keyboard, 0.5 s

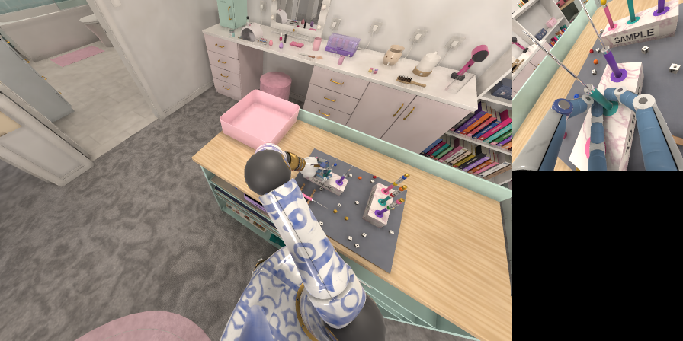R 320 637 424, 90 43 5, -35 79 -51, 7, tips 0 -7 147, 18 9 146, -7 3 147. Base. Camera 715, 0 83 56, 100 0 0

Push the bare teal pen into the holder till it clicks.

> a2 r1 w1 z8 thumb 0 -4 1 index 3 2 0 middle 1 1 0
